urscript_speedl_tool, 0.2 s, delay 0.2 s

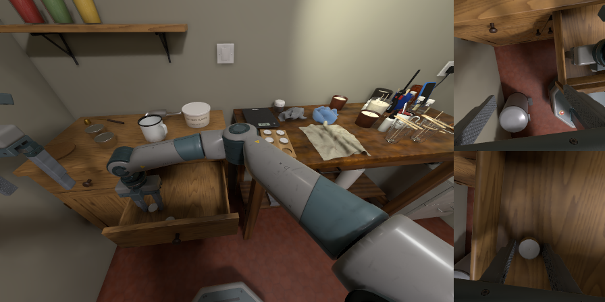R -294 572 305, 0 100 -1, 99 0 12, 52. L -477 324 228, 0 100 0, 99 0 12, 128. Base. Head -7 41. Camera 590, 0 66 75, 100 0 0

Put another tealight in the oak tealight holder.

speedl(in_tool([-0.002, 0.000, 0.001, -0.01, -0.01, 0.00]), a=5) # right
rq_move(164) # right
speedl(in_tool([0.000, 0.000, 0.000, 0.00, 0.00, 0.00]), a=5) # left
rq_move(0) # left
set_base([0.000, 0.000, 0.00])
set_head([0.00, 0.00])
